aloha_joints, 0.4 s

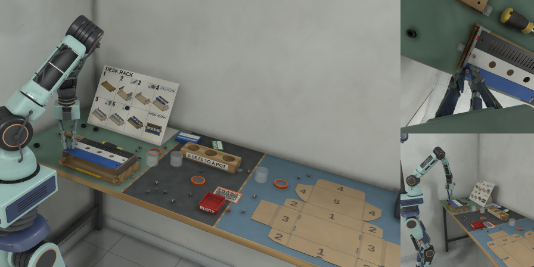R joints 25 44 53 119 -52 44 -157, 429 126 90, 0 0 -100, 61 -79 0, 17. Torso joints 427. Base. Camera -780 -921 962, 83 33 -45, 41 -91 9
[0.437, 0.763, 0.920, 2.079, -0.912, 0.771, -2.734, 0.12, 0.427, 0.000, 0.000, 0.000]

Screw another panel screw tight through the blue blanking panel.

[0.491, 0.823, 1.001, 2.076, -0.988, 0.831, -3.004, 0.12, 0.427, 0.000, 0.000, 0.000]
